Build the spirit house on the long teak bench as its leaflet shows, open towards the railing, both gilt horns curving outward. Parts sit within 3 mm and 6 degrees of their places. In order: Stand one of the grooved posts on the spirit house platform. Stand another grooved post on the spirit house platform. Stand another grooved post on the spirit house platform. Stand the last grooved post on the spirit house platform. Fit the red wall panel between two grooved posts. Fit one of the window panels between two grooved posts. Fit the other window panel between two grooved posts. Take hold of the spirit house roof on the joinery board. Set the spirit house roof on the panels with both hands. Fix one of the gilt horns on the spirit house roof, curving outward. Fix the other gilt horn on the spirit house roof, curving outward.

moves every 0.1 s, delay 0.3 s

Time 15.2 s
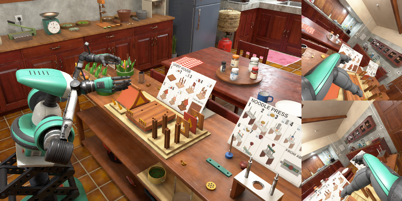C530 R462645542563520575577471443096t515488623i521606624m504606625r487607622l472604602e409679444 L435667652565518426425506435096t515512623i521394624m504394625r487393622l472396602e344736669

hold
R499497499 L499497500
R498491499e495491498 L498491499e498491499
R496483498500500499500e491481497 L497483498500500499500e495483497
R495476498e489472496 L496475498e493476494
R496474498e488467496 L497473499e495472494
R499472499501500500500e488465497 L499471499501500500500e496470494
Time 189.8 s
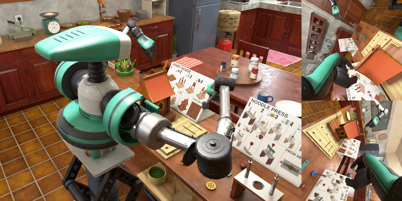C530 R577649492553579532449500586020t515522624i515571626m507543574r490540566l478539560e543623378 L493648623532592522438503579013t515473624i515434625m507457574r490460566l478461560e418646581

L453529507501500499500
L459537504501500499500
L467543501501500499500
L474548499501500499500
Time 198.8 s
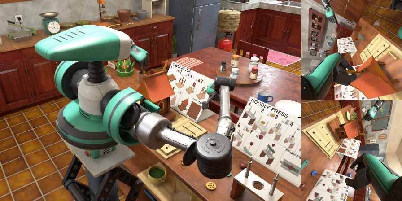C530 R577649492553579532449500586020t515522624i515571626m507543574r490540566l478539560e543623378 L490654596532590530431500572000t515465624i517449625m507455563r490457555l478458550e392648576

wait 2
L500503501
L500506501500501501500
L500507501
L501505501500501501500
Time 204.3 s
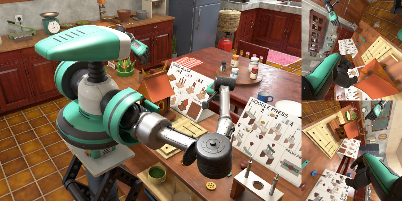C530 R577649492553579532449500586020t515522624i515571626m507543574r490540566l478539560e543623378 L489645594531590530432500573016t515475624i515431625m507457574r490460566l478461560e395646578

L459495517502494499500t500518500i500483500e465491485
L458495517502494499500t500518500i500487500e477510485
L456494519502493499500t500515499i500485498
L452495522501491499500t500510498i500489498
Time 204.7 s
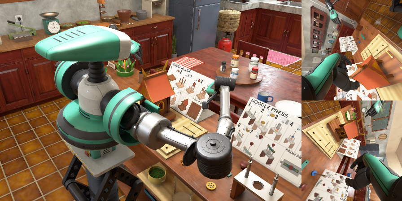C530 R577649492553579532449500586020t515522624i515571626m507543574r490540566l478539560e543623378 L475643600531589534426500568047t515495625i515410626m507457574r490460566l478461560e381642573

L449494523502491499500
L448494523502491499500
L448494522502491500500
L450495521502492500500e493506492
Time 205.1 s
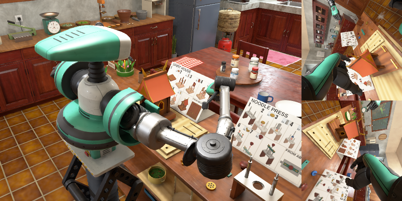C530 R577649492553579532449500586020t515522624i515571626m507543574r490540566l478539560e543623378 L456641609530587539420500560071t515511623i515394624m507456574r490460566l478461560e378653568

L456496519501493500500e488499492
L463496516501494500500e487495493
L472497512501495500500e492497495
L481498509501496500500
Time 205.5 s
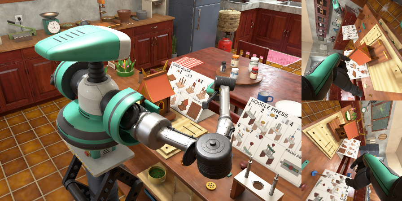C530 R577649492553579532449500586020t515522624i515571626m507543574r490540566l478539560e543623378 L438639616527585544414500551072t515512623i515394624m507456574r490460566l478461560e377657565

L490499505
L496499502
hold
hold
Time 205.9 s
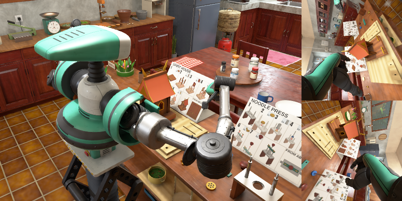C530 R577649492553579532449500586020t515522624i515571626m507543574r490540566l478539560e543623378 L427637621525585547411500546072t515512623i515394624m507456574r490460566l478461560e374656563

hold
hold
L500500500
hold
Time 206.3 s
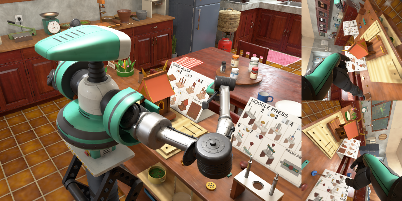C530 R577649492553579532449500586020t515522624i515571626m507543574r490540566l478539560e543623378 L427637621524585547411500546072t515512623i515394624m507456574r490460566l478461560e374656563

hold
hold
hold
hold
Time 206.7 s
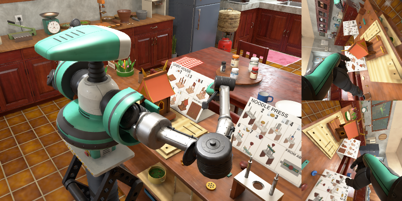C530 R577649492553579532449500586020t515522624i515571626m507543574r490540566l478539560e543623378 L427637621524585547411500546072t515512623i515394624m507456574r490460566l478461560e374656563

hold
hold
hold
hold
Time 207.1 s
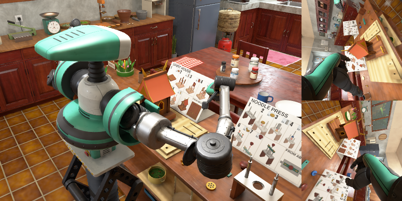C530 R577649492553579532449500586020t515522624i515571626m507543574r490540566l478539560e543623378 L427637621524585547411500546072t515512623i515394624m507456574r490460566l478461560e374656563

done
